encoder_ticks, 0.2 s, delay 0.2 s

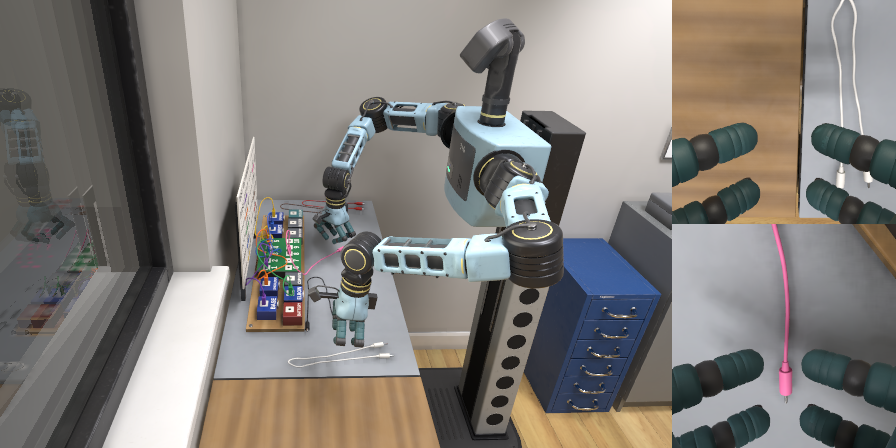R joints 84 44 -112 107 -102 67 -68, 423 -167 49, -1 0 -100, 69 -72 0, 18, tips 19 -18 107, 19 17 107, -19 17 107, -19 -16 106. L joints 107 81 -121 112 -97 70 -58, 435 380 135, 12 0 -99, 0 -100 0, 27, tips 19 22 109, 19 -21 109, -19 -22 109, -19 21 109. Torso joints 739. Base. Camera 524 1174 854, -7 -87 -48, -100 6 4
3006,2552,778,3262,888,2811,1271,18,19,-18,107,19,17,107,-19,17,107,-19,-16,106,3265,2972,668,3320,946,2840,1384,27,19,22,109,19,-21,109,-19,-22,109,-19,21,109,739,0,0,2048

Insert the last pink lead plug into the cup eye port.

2982,2542,770,3244,866,2788,1273,19,19,-18,109,19,18,109,-19,18,109,-19,-18,109,3265,2972,668,3321,946,2839,1384,27,19,22,109,19,-21,109,-19,-22,109,-19,21,109,739,0,0,2048
